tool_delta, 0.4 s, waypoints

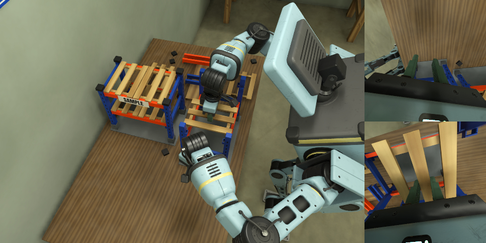R 77 929 678, 0 100 0, -30 0 -95, 25. L 8 965 441, 0 100 0, -79 0 61, 35. Base. Camera 1198, -4 82 57, 100 4 0

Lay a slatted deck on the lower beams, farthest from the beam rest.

R500500572500500500475 L499500500 B500500500
